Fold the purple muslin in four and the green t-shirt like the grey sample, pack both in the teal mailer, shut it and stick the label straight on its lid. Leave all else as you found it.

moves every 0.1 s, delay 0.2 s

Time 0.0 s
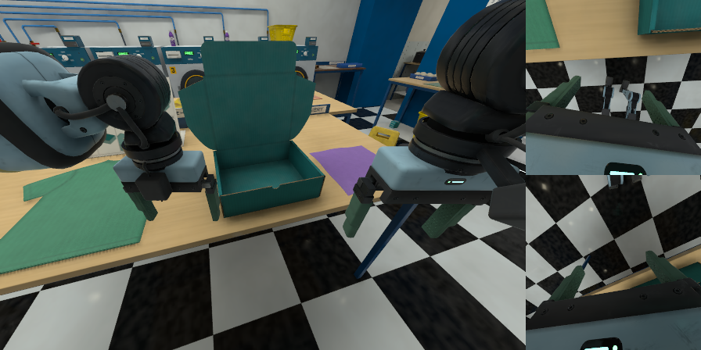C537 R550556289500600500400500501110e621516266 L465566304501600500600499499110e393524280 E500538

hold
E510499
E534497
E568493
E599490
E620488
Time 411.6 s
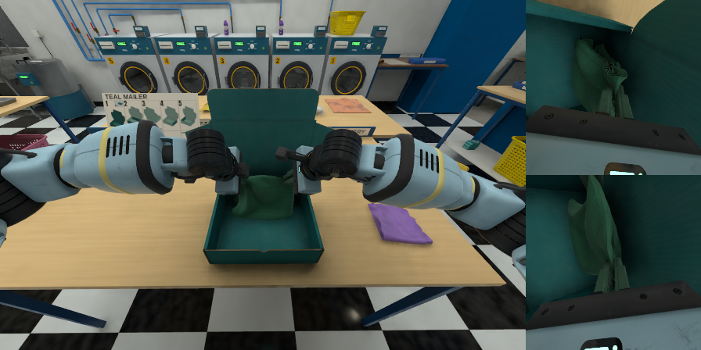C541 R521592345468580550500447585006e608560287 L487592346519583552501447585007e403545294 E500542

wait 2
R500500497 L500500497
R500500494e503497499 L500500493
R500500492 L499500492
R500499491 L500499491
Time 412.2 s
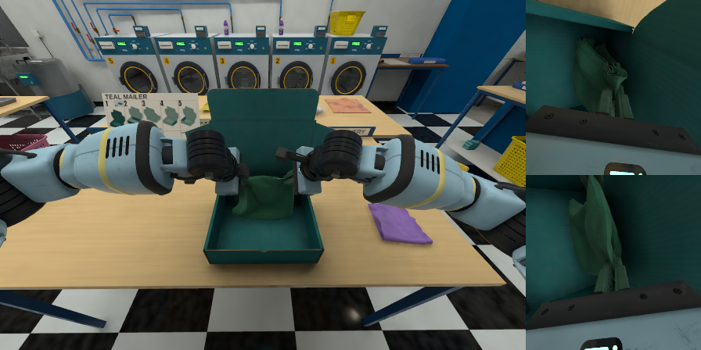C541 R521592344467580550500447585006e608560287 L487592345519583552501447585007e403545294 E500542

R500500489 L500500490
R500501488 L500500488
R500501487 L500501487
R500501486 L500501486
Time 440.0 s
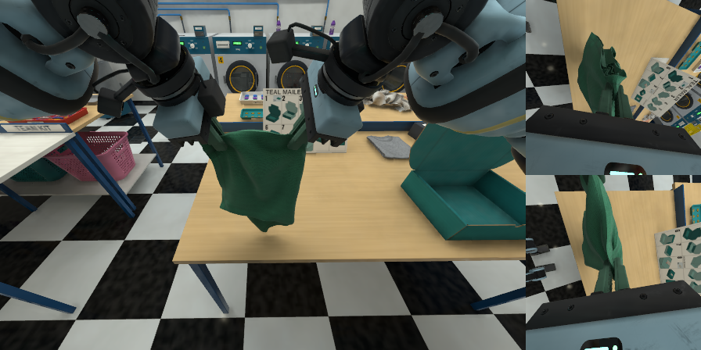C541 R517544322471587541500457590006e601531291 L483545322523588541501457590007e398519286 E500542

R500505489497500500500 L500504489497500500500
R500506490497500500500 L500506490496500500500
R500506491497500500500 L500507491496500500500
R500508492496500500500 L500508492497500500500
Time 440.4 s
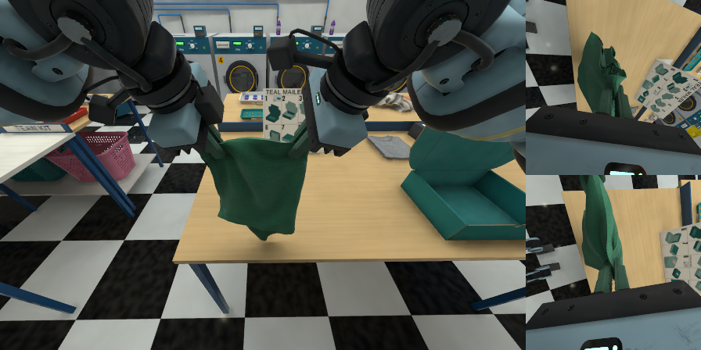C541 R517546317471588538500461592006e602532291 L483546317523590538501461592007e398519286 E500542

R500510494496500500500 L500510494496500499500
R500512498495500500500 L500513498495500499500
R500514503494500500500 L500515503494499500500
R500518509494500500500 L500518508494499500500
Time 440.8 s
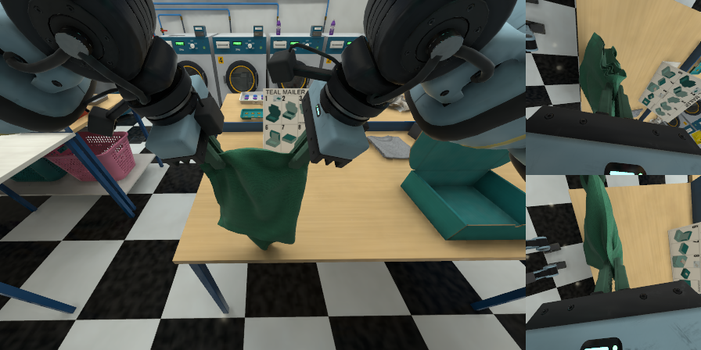C541 R517549314471590534500465594006e602533291 L483549314523591534501465594007e397521287 E500542

R500521512494500500500 L501521512494500500500
R500522515493500500500 L500522515493500500500
R500521517493500500500 L500522516493500500500
R500520517494500500500 L500520516494500500500
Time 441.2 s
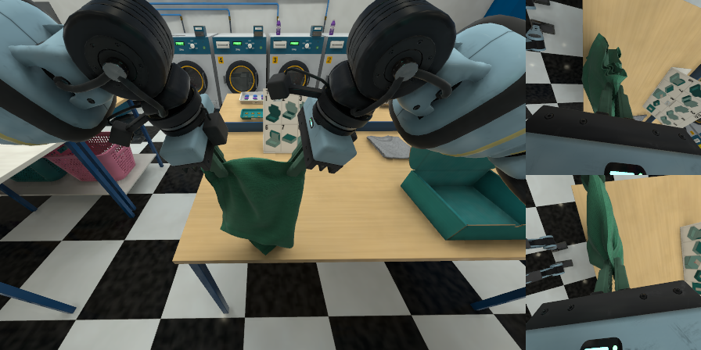C541 R517558317471593524500475597006e601539292 L483558318523594525500474597007e398527289 E500542

R500518516495500500500 L500518516495500500500
R500517515496500500500 L500517516495500500500
R500516516496501500500 L500516515495500500500e506505504
R500515516495501500500 L500514515495500500500
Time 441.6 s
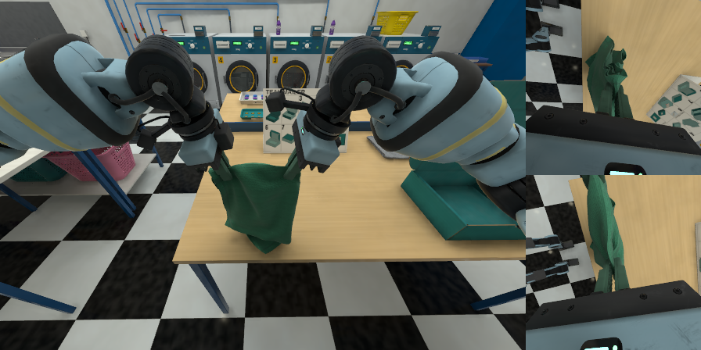C541 R517566324471594516500483599006e600543293 L483566324523596517500482598007e400531291 E500542

R499513515495500500500 L500512515496500500500
R499512514496500500500 L500513514496500500500
R500511514497500500500 L500511514496500500500
R500509513497500500500 L500510513497500500500
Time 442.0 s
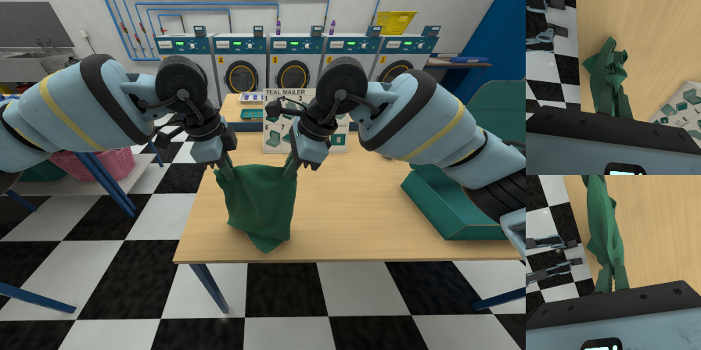C541 R517572331471595510501490600006e597547294 L483572331523597510500490599007e403534293 E500542

R500508512497500500500 L500508511497500500500
R500507511497500500500 L500507510497500500500
R500507510498500500500 L499506510497500500500
R500506509498500500500 L500506509498500500500
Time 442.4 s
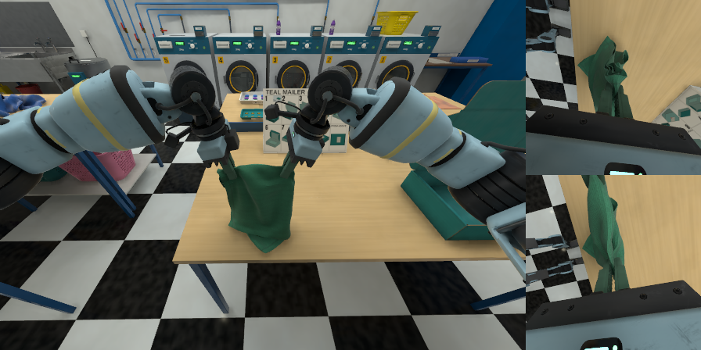C541 R517577336471596505501495600006e594548295 L483577336523597505501495600007e406537295 E500542

R500505508 L500505508498500500500
R500504508498500500500 L500504508
R500503507 L500503507499500500500
R500502504 L500502504499500500500
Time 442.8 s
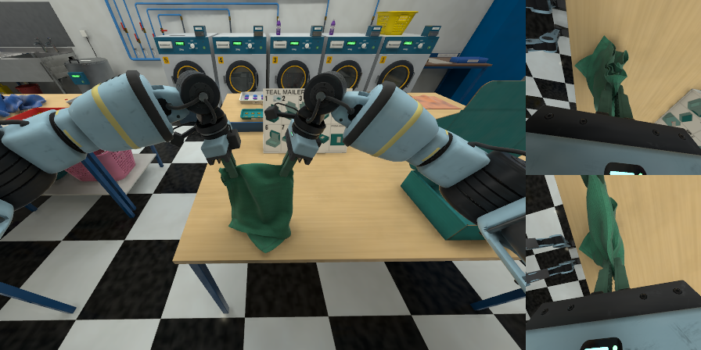C541 R517579340471596502500498600006e592549296 L483579340522597501501499600007e409538296 E500542

hold
hold
hold
L500500500
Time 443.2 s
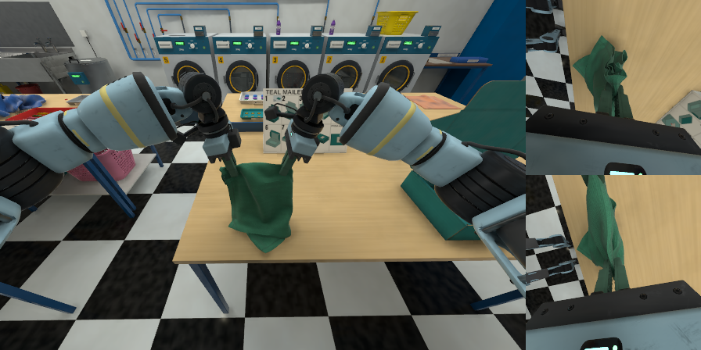C541 R517580342471596500500500600006e591550296 L483580342522597500501500600007e410539297 E500542

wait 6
R500500499 L500500499
R500500498 L500500498 B502500500
R500500496 L500500496 B504500500
R500500495499500500500 L500500495 B506500500
R500500493 L500500494 B507500500
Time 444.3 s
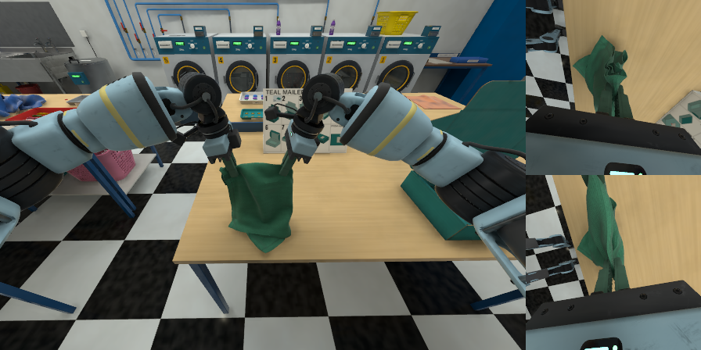C541 R517580342471596501500499600006e591550296 L483580342522597500501500600007e410539297 E500542

R500500491 L500500492 B508500500
R500500490 L500500490 B510500500
R500500489 L500500488 B512500500
R500500488 L500500488 B513500500
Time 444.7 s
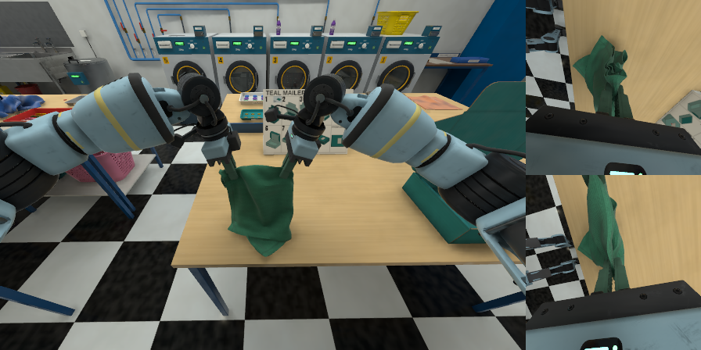C541 R517580339471596500500500600006e592550296 L483580339522597500501500600007e408539296 E500542

R500500486 L500500487 B513500500
R500500485 L500500485 B514500500
R500500484 L500500484 B515500500
R500500485 L500500484499500500500 B516500500
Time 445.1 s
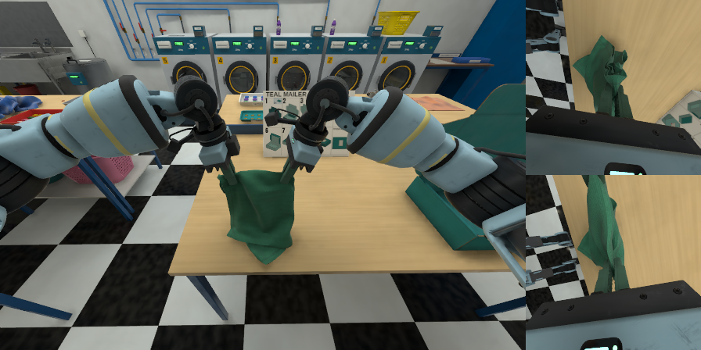C541 R517580333471596500500500600006e595551295 L483580334522597500501499600007e406539294 E500542

R500501485 L500500484 B516500500
R500500484 L500500484 B516500500
R500500483 L500500483 B516500500
R500500483 L500500484 B516500500
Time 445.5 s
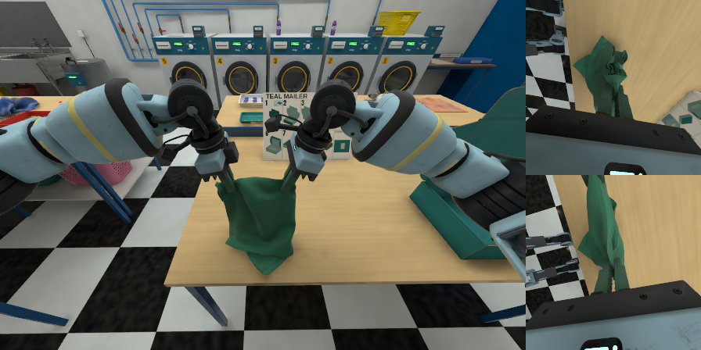C541 R517580326471596500500500600006e598551293 L483580327522597500501500600007e403539293 E500542

R500500484 L500500485 B516500500
R501500485 L500499485 B516500500
R501500485 L500499485e495496497 B515500500
R500500486 L500500486 B514500500
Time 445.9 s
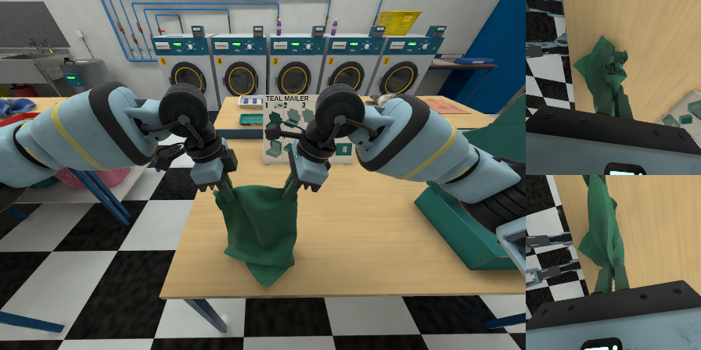C541 R517580319471596500500500600006e600552292 L483580320522597500501500600007e400539292 E500542

R500499487 L500500487 B512500500
R500500488 L500500488 B511500500
R500500490e503497499 L500500490 B510500500
R500500491 L500500491 B509500500
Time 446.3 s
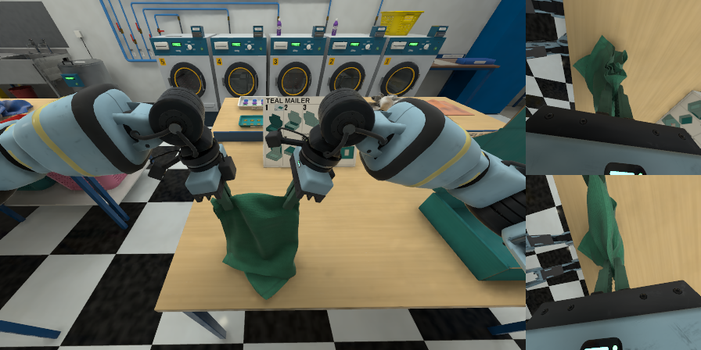C541 R517580313471596500500500600006e602552291 L483580314522597500501500600007e398538291 E500542

R500500493 L500499493 B507500500
R500500494 L500499494 B506500500
R500500495 L500500496 B504500500
L500500498
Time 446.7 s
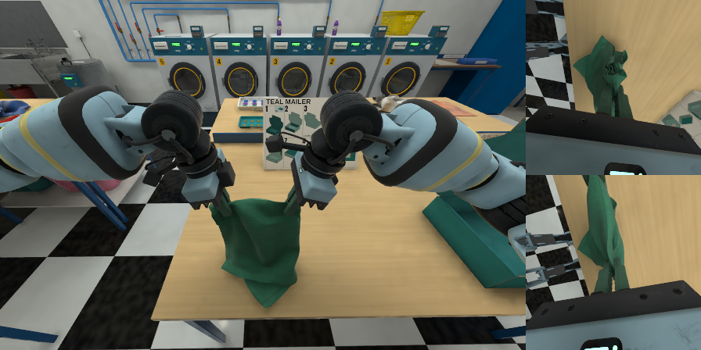C541 R517580309471596500500500600006e603552291 L483580310522597500501500600007e397538290 E500542

hold
hold
hold
hold
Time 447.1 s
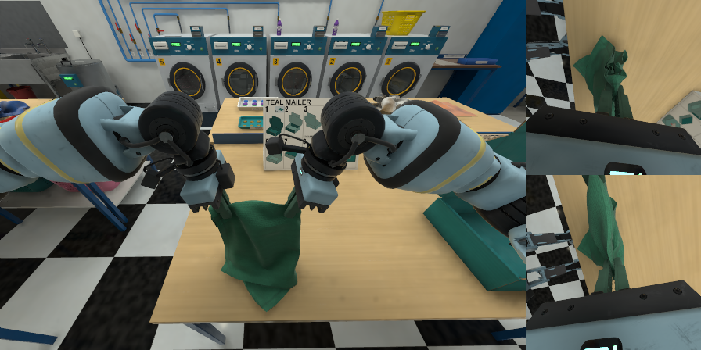C541 R517580308471596500500500600006e603552291 L483580309522597500501500600007e397538290 E500542

hold
hold
hold
hold
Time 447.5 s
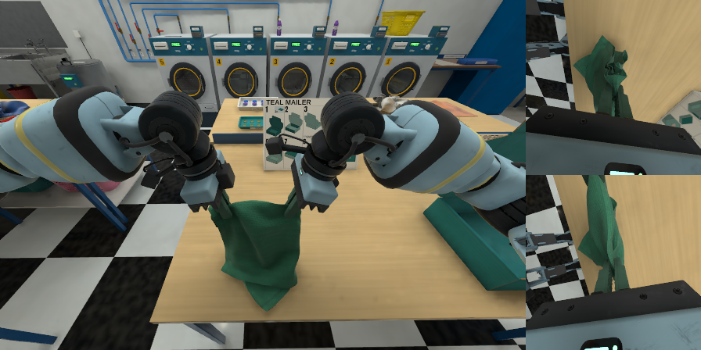C541 R517580308471596500500500600006e603552291 L483580309522597500501500600007e397538290 E500542

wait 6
R500502503 L500502503
R500504506499500500500 L500504506499500500500
R500506507 L500506507
R500506508499500500500 L500506508499500500500
R500506509499500500500 L500506508499500500500
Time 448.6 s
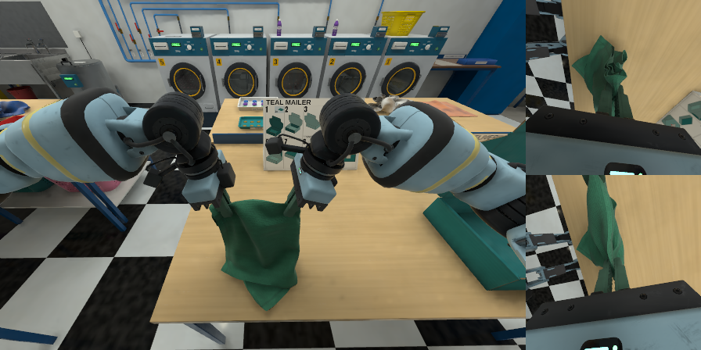C541 R517581310471596499500501600006e603552291 L483581310522597499501501600007e397539291 E500542

R501506509 L500507509498500500500
R501508510499500500500 L501508510
R500509512498500500500 L501508511499500500500
R500509513 L500509512498500500500
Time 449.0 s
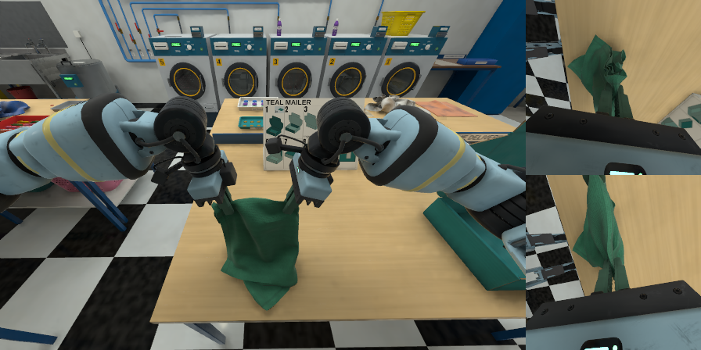C541 R517584314471596498500502600006e602554291 L483584315522597497501503600007e399541292 E500542

R500510514499501500500 L500511514
R500512515498501500500 L500512515498500500500
R500513516498500500500 L500512516498500500500
R500514517498500500500 L500514517498500500500
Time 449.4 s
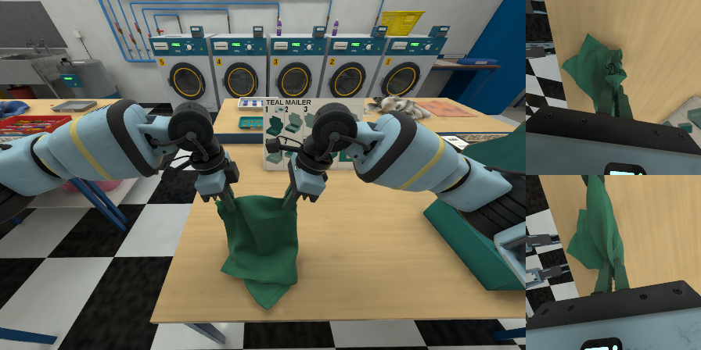C541 R518589320471596495501505600006e600556292 L483589321522597495501505600007e401544293 E500542

R500514518498500500500 L500515518498500500500
R500515519497500500500 L500516519498500500500
R500516521497500500500 L500516520497500500500
R500517521498500500500 L500517521497500500500
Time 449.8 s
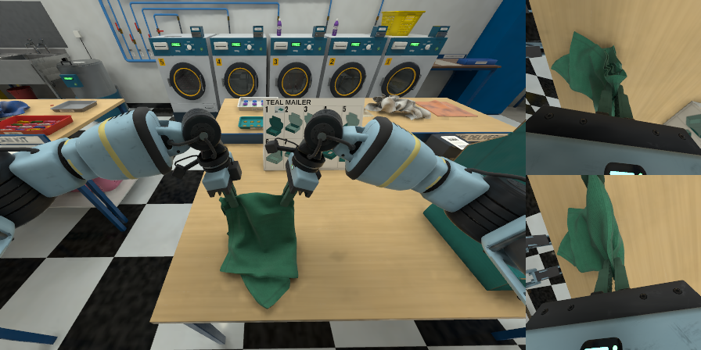C541 R518594327471595492501508600006e598558293 L483594327522597492501508600007e404546294 E500542

R500517520498500500500 L500517521497500500500
R500518520497500500500 L500517520497499500500
R499517520497500500500 L500516519498499500500
R499516518498500500500 L500517517498500500500
